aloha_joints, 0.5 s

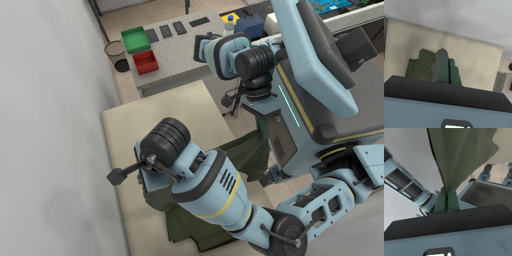R joints 108 7 -57 107 -69 84 -84, 238 106 522, -17 55 -82, 16 -80 -58, 4. L joints 113 22 -67 68 74 -104 -127, 592 177 529, 43 0 -90, 19 -98 9, 2. Torso joints 516. Base. Camera 470 333 1041, -5 -48 -88, -99 16 -3
[1.978, 0.392, -1.175, 1.180, 1.290, -1.808, -2.209, 0.02, 1.886, 0.120, -0.987, 1.862, -1.202, 1.463, -1.462, 0.04, 0.516, 0.000, 0.000, 0.000]

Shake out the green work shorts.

[1.978, 0.393, -1.175, 1.182, 1.289, -1.807, -2.209, 0.04, 1.885, 0.120, -0.986, 1.862, -1.200, 1.463, -1.462, 0.05, 0.516, 0.000, 0.000, 0.000]
